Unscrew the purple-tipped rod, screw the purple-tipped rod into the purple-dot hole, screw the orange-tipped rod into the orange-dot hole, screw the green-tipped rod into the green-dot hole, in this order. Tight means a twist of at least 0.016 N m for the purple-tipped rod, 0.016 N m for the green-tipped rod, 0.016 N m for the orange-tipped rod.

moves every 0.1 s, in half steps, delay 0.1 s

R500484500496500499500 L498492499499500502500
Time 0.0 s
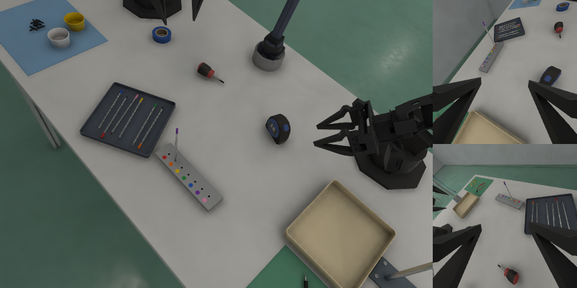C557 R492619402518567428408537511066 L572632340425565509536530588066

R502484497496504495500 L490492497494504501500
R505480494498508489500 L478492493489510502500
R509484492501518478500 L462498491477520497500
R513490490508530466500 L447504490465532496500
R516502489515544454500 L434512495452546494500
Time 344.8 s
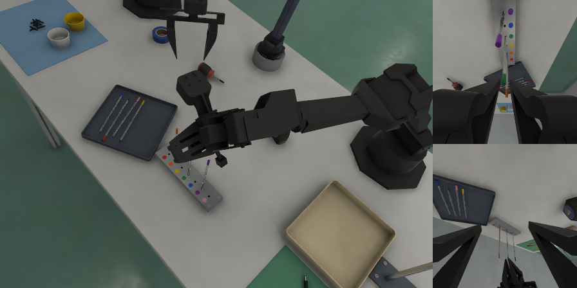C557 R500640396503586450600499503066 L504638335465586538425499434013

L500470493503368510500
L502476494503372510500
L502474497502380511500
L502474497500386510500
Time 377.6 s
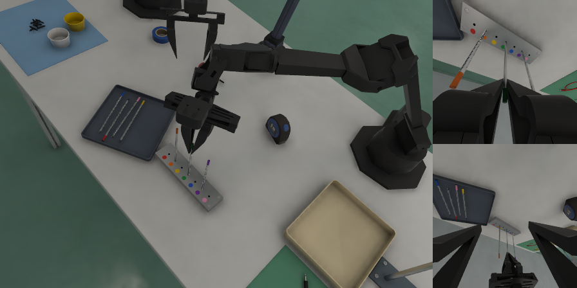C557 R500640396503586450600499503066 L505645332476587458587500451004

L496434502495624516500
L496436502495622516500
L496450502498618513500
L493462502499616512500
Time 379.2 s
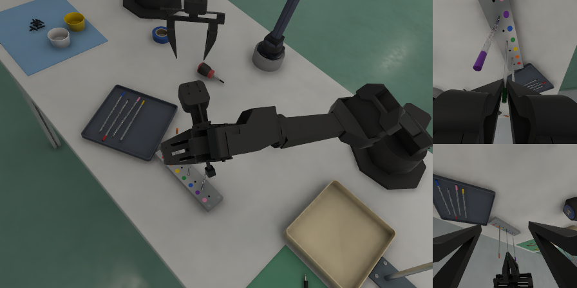C557 R500640396503586450600499503066 L505645336481586547408501462004

L501430498498488513510
L503400500496472519509
L500388500494440521500
L498390499494412521500
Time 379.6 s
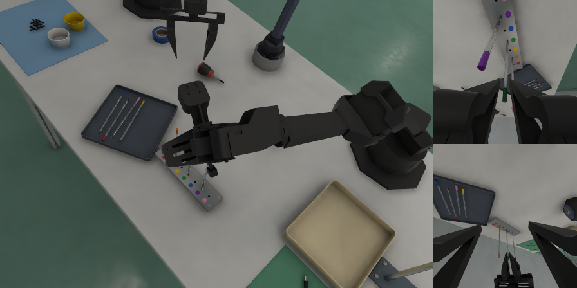C557 R500640396503586450600499503066 L505642335475586544413500451013

L498422496498386516500
L499454494502372511500
L499470494503368510500
L501474496503372510500
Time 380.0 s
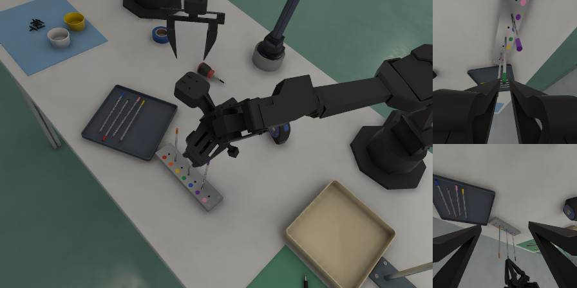C557 R500640396503586450600499503066 L505639334454586523454500411013

L500474497503380510500
L497474498500386510500
L494490495498388506500
L491504496497386500500
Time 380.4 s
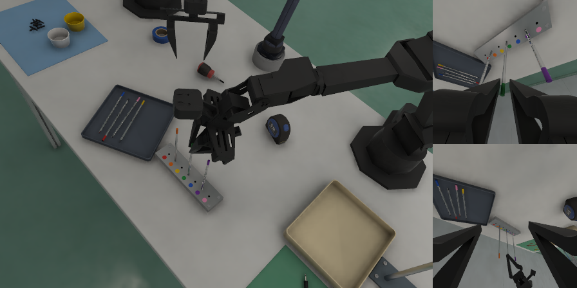C557 R500640396503586450600499503066 L505643333452587488530503405013

L494514495497380498500
L498520493495374494500
L502506494492370497500
L505486496492376501500
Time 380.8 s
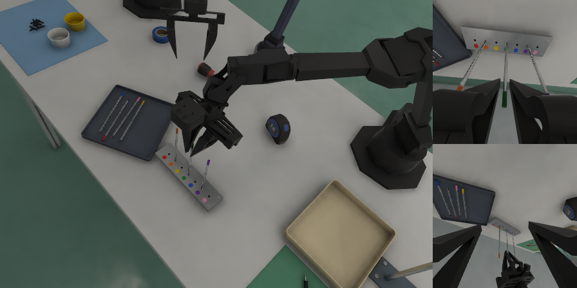C557 R500640396503586450600499503066 L505647332473588461584501446013

L508466499494398505500
L507450500496424509500
L506452499497454508500
L503462500
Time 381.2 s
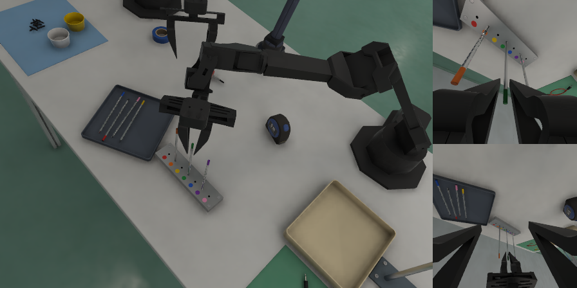C557 R500640396503586450600499503066 L506645332493587451599502489013

hold
hold
L498464499500516507487
L498450499500538510500
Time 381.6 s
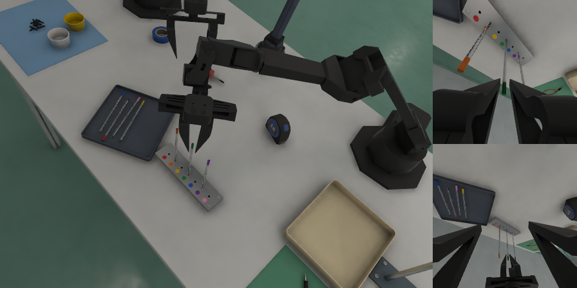C557 R500640396503586450600499503066 L506643332496587450600502495013

L496440499499570512500
L496430499498596516500
L494430501498616516500
L494430501497624518500
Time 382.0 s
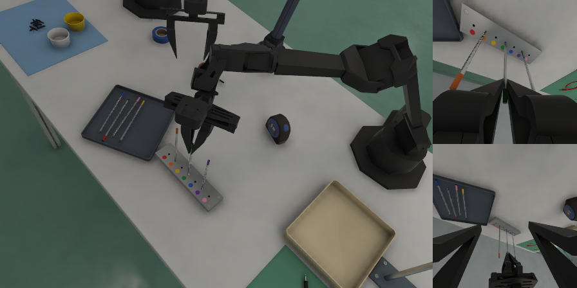C557 R500640396503586450600499503066 L505645332476587458587500450004

L496430502495624516500
L498432503495622516500
L496446502496618515500
L496460502499616512500
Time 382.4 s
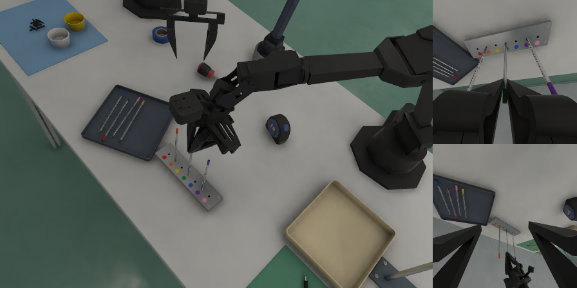C557 R500640396503586450600499503066 L504645333456588480541500409004

L496462502502614511500
L497462500502616511500
L496462502503620510500
L498462503501622508500
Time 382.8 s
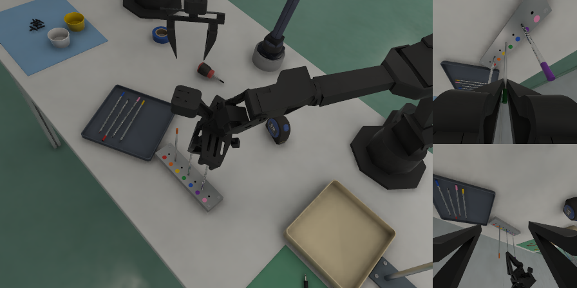C557 R500640396503586450600499503066 L504645335454587516468500405003

L499460502501622508500
L500460503503618510500
L502460501503600510500
L503460500503574510500
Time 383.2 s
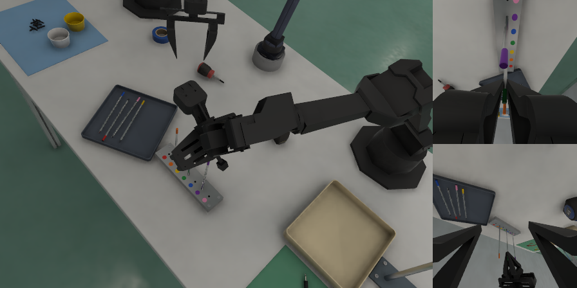C557 R500640396503586450600499503066 L505646336473587542417501445004

L501460498501544508500
L500460497501522508500
hold
hold
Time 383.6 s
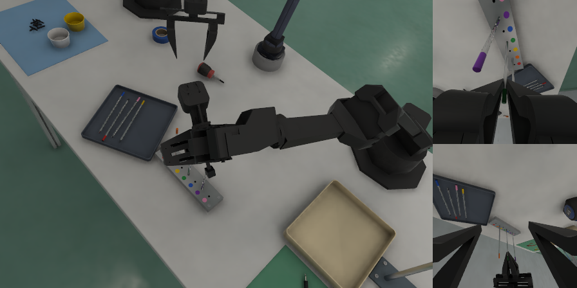C557 R500640396503586450600499503066 L505645336482586547408501462004

L500426500496488515510
L498396503496472519509
L496386502494440521500
L497390500494412521500
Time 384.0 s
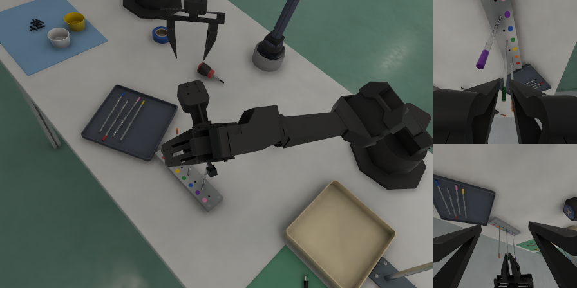C557 R500640396503586450600499503066 L505643336477586545411501455013

L497424498498386516500
L499452494503372512500
L502470494504368511500
L502476497503372510500
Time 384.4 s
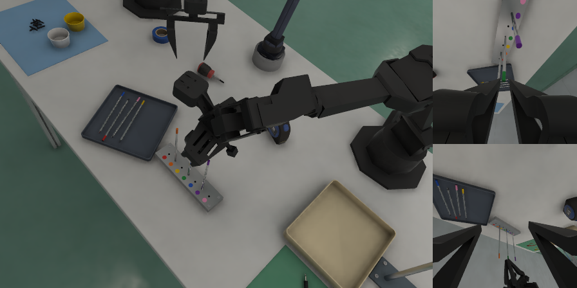C557 R500640396503586450600499503066 L504640334453586519463501407013

L501474498503380510500
L500474500501386508500
L497488498498388506500
L495502496496386499500
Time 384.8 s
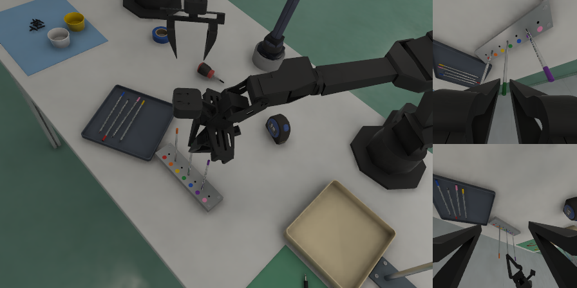C557 R500640396503586450600499503066 L504643334451587492522503403013

L494510495495380496500
L498518493495374494500
L500504493492370497500
L505488494492374501500
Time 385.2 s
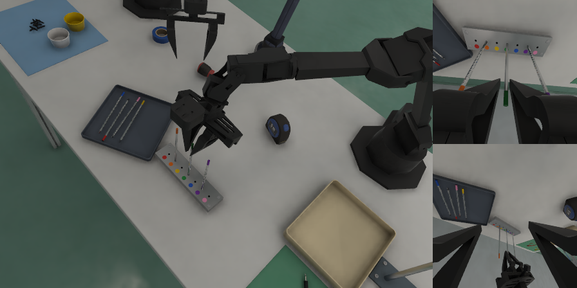C557 R500640396503586450600499503066 L505647332474588461584501446013

L508466496494398505500
L508452499496424509500
L507452500497456508500
hold
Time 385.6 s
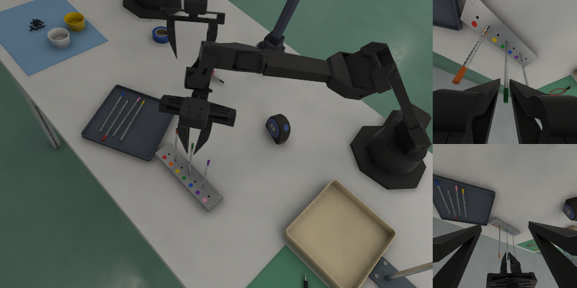C557 R500640396503586450600499503066 L506644332494587451600502491013

hold
hold
L497464498498516509487
L498450496499536512500
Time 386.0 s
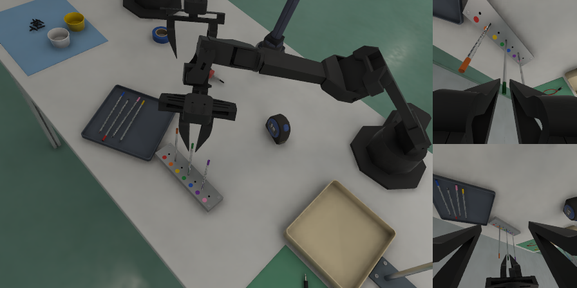C557 R500640396503586450600499503066 L506643332496587450600502494013

L495440496498570513500
L494428498498596516500
L493428500496614515500
L494428501495622516500
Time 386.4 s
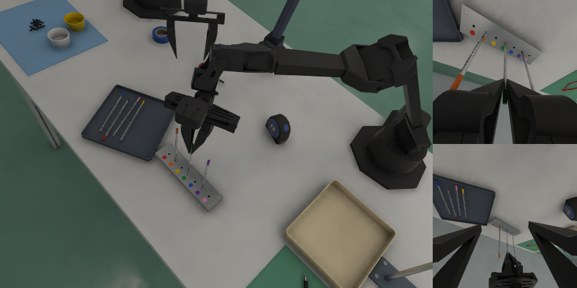C557 R500640396503586450600499503066 L505645333476587458587500450003

L494430501494624518500
L496432502496622519500
L494446501498618516500
L491460498499614512500
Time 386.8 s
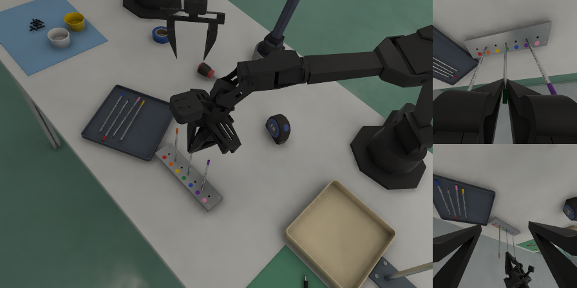C557 R500640396503586450600499503066 L504645333454587483534500406004

L494462498499614512500
L496462499499616512500
L497462500500620510500
L498462503501622508500
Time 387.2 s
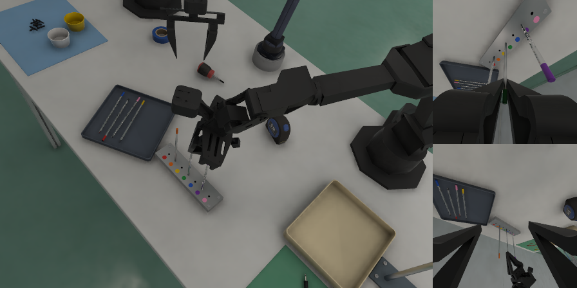C557 R500640396503586450600499503066 L505645335453587514469499405003

L499462502501622508500
L499460502503618510500
L502460501503600510500
L503460500501578508500
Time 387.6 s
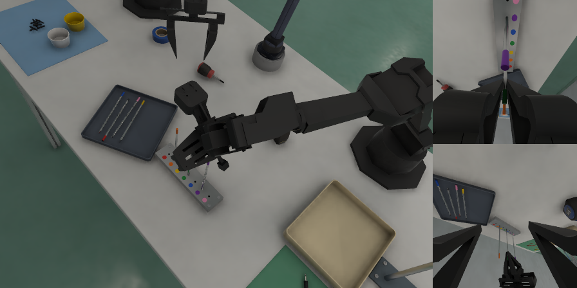C557 R500640396503586450600499503066 L505646335470587539421500438003

L504460498501548508500
hold
hold
L498426499498490513510
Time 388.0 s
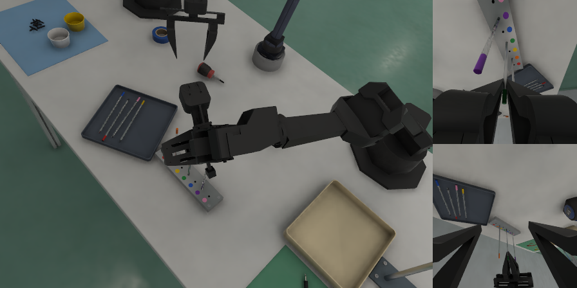C557 R500640396503586450600499503066 L506646336481586546408500462003

L494396501496470519509
L493386500494438521500
L493392500496410522500
L496422499500386517500
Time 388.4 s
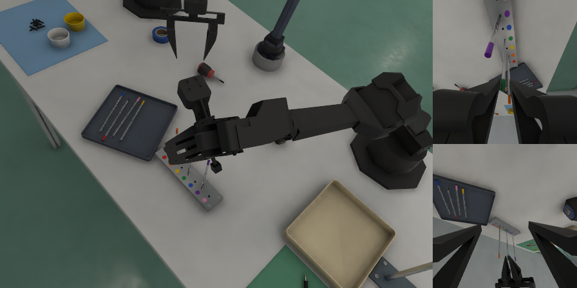C557 R500640396503586450600499503066 L504639335467586539421497439012

L500452497503372512500
L501470496504370511500
L501476496504374511500
L501474496503382510500
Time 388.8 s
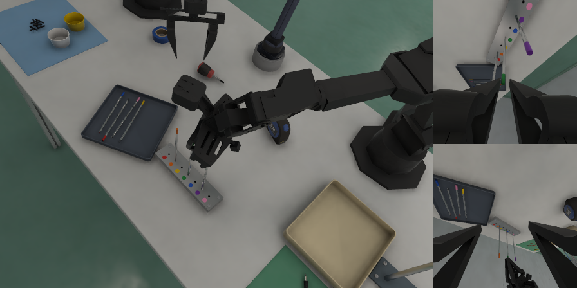C557 R500640396503586450600499503066 L504640334451586514473500404012

L500474497501386508500
L498486499499388504500
L496498499497386500500
L495508496497380498500
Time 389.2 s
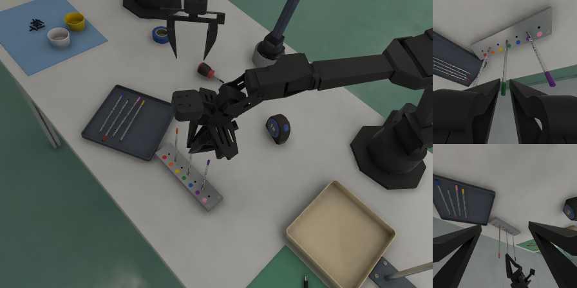C557 R500640396503586450600499503066 L504643333453587483538503408012

L498518493496374495500
L502506491494372498500
L508488493493376500500
L510468497494398505500
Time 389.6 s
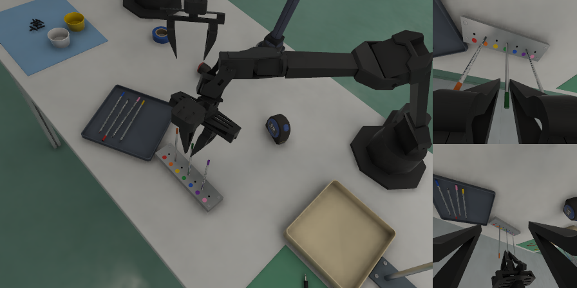C557 R500640396503586450600499503066 L505647332481588456592501461012

L509454502495424506500
L506454502497456508500
L503464502498478506500
hold
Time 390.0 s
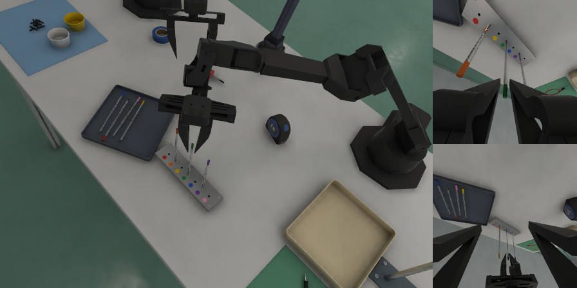C557 R500640396503586450600499503066 L506643332495587450600502493012

hold
L497464498498514509487
L498450496499536512500
L495442496499570512500
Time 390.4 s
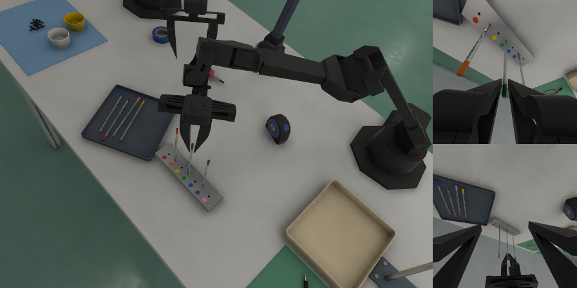C557 R500640396503586450600499503066 L506645332494587450599501488004

L496434499499596514500
L494434501496616515500
L493436502495624516500
L494436501495624516500
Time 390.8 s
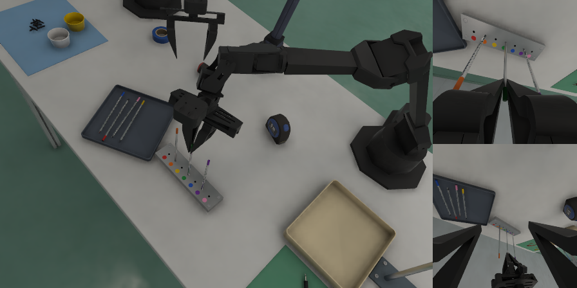C557 R500640396503586450600499503066 L505645333469587463576500435003

L494438501495622516500
L493452500496618515500
L494466498499614512500
L493468500499614512500
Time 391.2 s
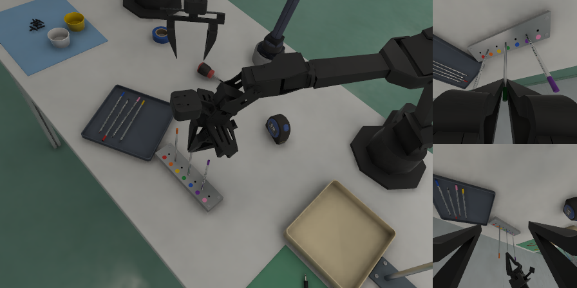C557 R500640396503586450600499503066 L504645334452587491518500402003

L494468501500616510500
L494468501500618510500
L496468502501622508500
L499466502501622508500
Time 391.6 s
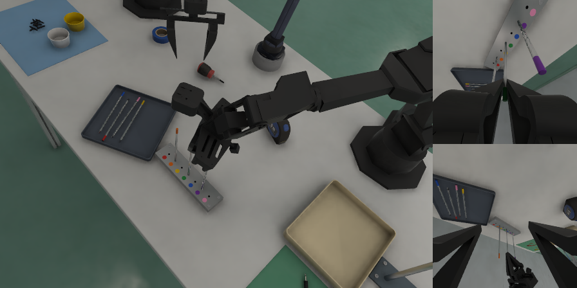C557 R500640396503586450600499503066 L505645335456587522453499412003

L500466500501618508500
L503466500501600508500
L504464498501576508500
L502466497501546508500
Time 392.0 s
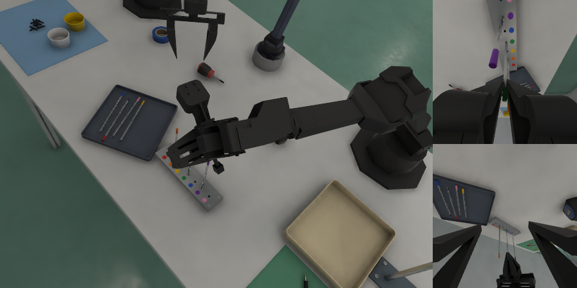C557 R500640396503586450600499503066 L505645336476587544412500453003

hold
hold
L502430497498490513510
L501398498495472516509
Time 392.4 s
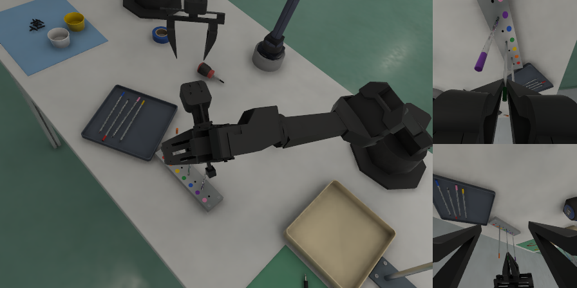C557 R500640396503586450600499503066 L506645336480586547408500461009

L498388499496438519500
L496392499496410519500
L494424498500386517500
L496454499503372512500
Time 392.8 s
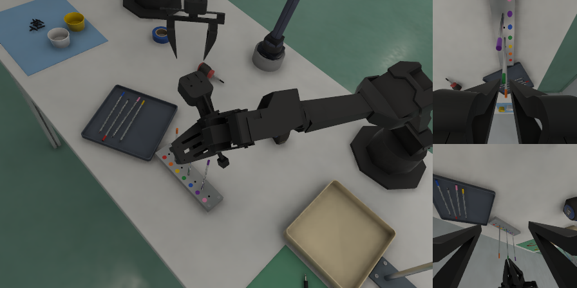C557 R500640396503586450600499503066 L505638335464586536426498433012

L498470496504370511500
L500476497504374511500
L500474497503382510500
L498474499501386508500
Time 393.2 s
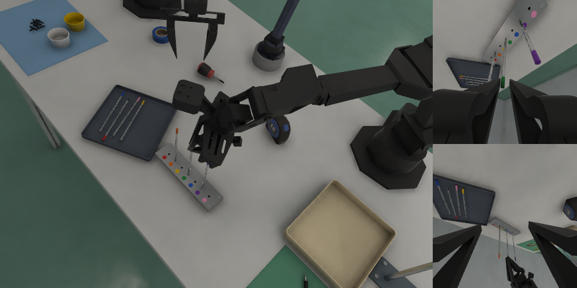C557 R500640396503586450600499503066 L504641333449586506490501401012

L496488499499388504500
L492504497497386500500
L495514494495380496500
L497520490495374494500
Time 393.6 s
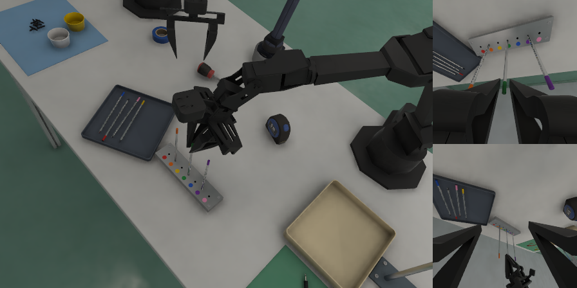C557 R500640396503586450600499503066 L504644333456587477553504415012

L502504491494370498500
L506486492493376502500
L508468496494398505500
L508454499495424506500
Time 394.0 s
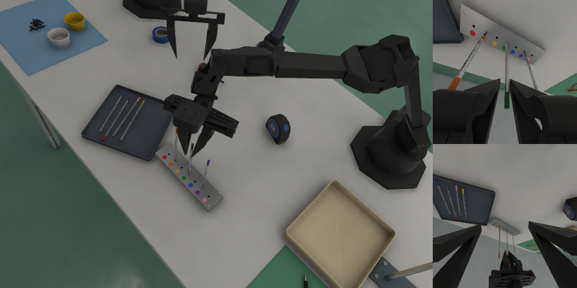C557 R500640396503586450600499503066 L505647331487587453597501475012

L506456499497456508500
hold
hold
L497480500499496504500
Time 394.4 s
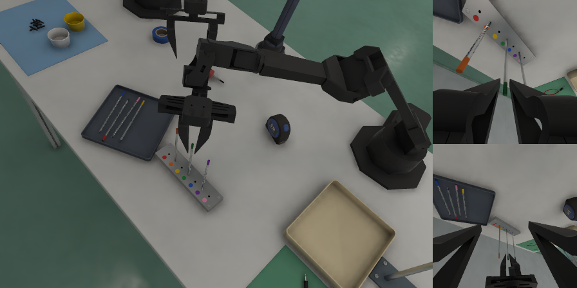C557 R500640396503586450600499503066 L506643331495587450600502494012

hold
hold
L499464502500516507487
L499448502500536510500
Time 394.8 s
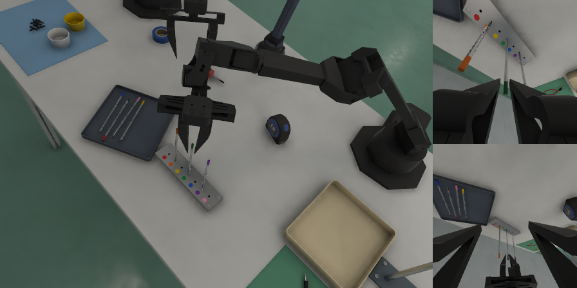C557 R500640396503586450600499503066 L506644331496587450600501494007

L498438503499568512500
L495432506498594516500
L494432508496614515500
L494434508495624516500
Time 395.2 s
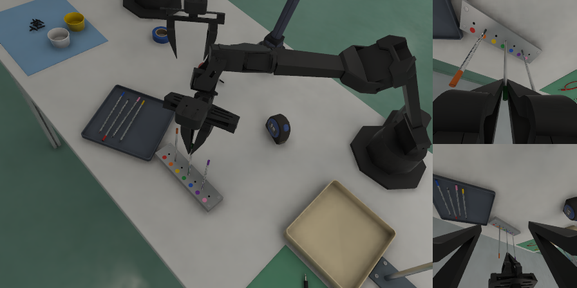C557 R500640396503586450600499503066 L505645332476587457587500452003

L496434509495626516500
L498436509495624516500
L497450508498620513500
L494464508498616509500
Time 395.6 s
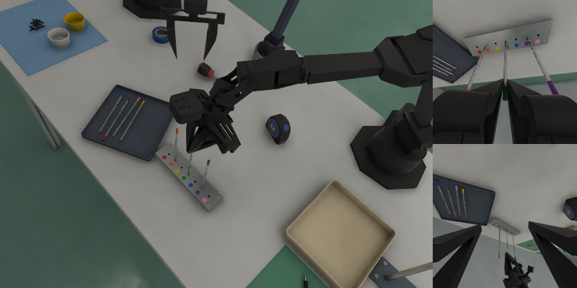C557 R500640396503586450600499503066 L504645333453587482535500406003

L495466506500614507500
L496466505501616508500
L498466506501620508500
L499464504502622507500
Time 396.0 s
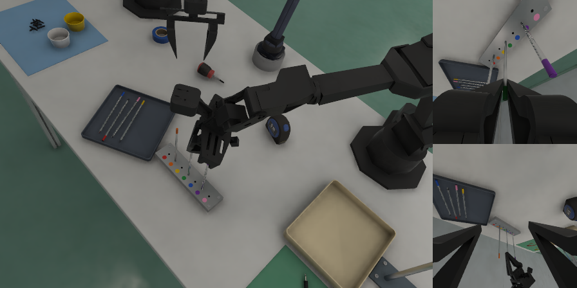C557 R500640396503586450600499503066 L504645335452587510478499403003

L502464504502622507500
L503464502502620507500
L504464501501602508500
L507466498501578508500
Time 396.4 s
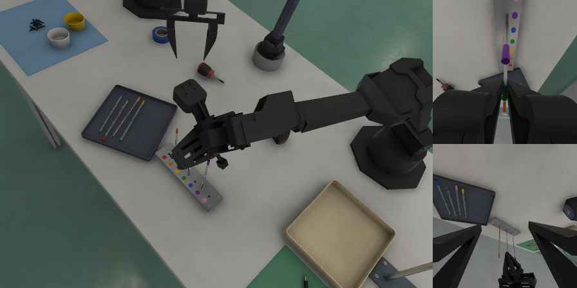C557 R500640396503586450600499503066 L505645336470587539421500438003

L505466496501546508500
hold
L502466494500508507500
hold
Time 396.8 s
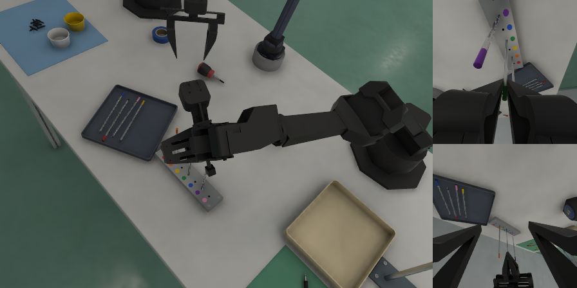C557 R500640396503586450600499503066 L505645336480586547408500461003

L502460494500500507510
L504428495498488513500
L502398497494472518500
L500388500494440521500
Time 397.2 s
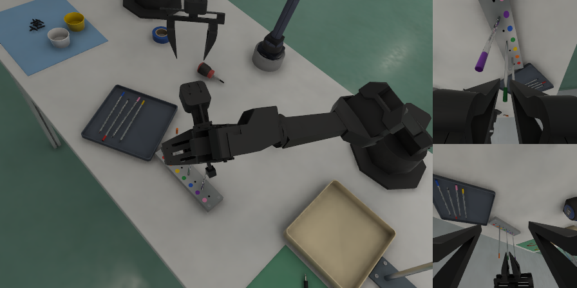C557 R500640396503586450600499503066 L506645336480586547409501459013

L496392499496410519500
L494426498500384517500
L496456495503372512500
L499472494504370511500
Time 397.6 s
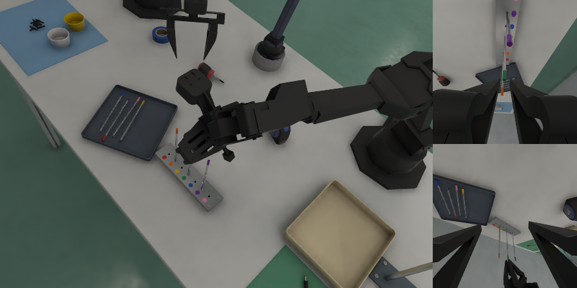C557 R500640396503586450600499503066 L504639335456586526447498415013

L500476497504374511500
L498474499503382510500
L498476499501386508500
L495490496499388504500
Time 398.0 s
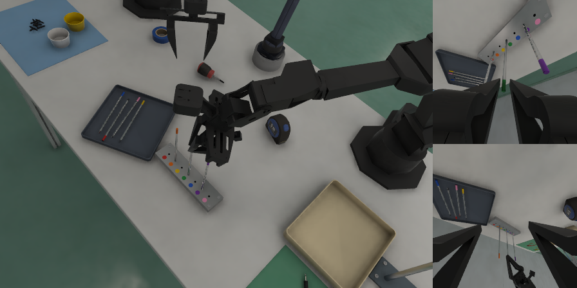C557 R500640396503586450600499503066 L504643334450587495515503401013

L494504495497386500500
L495512494497380498500
L496518492496374495500
L502504491494372498500
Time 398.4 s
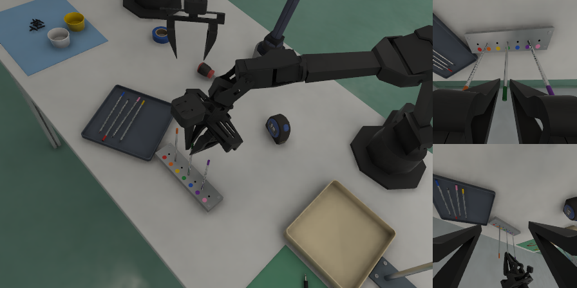C557 R500640396503586450600499503066 L504646333466588467573502432013

L504488491493376500500
L506468495494398505500
L508454499495424506500
L506454499497456508500
